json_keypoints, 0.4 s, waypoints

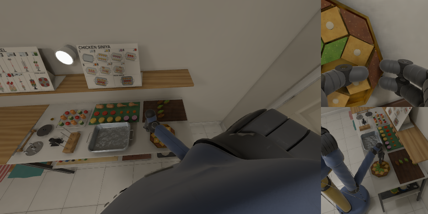R 545 -186 37, 0 0 -100, 78 62 0, 16, tips 0 -21 159, 15 17 160, -15 18 160. Base. Head -29 52. Camera 120 -41 949, 54 -30 -78, -48 -88 0
{"arm": {"points": [545.6, -186.5, 156.6, 531.3, -197.6, 36.6, 559.7, -175.1, 36.6], "thumb": [0.0, -21.1, 158.5], "index": [15.2, 17.2, 159.6], "middle": [-15.2, 17.9, 160.0]}, "base": [0.0, 0.0, 0.000], "head": [-0.500, 0.900]}

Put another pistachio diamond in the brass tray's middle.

{"arm": {"points": [552.8, -195.0, 169.1, 532.3, -209.4, 49.1, 573.0, -180.0, 49.1], "thumb": [0.0, -27.1, 158.2], "index": [15.2, 25.3, 159.6], "middle": [-15.2, 26.0, 159.9]}, "head": [-0.498, 0.900]}
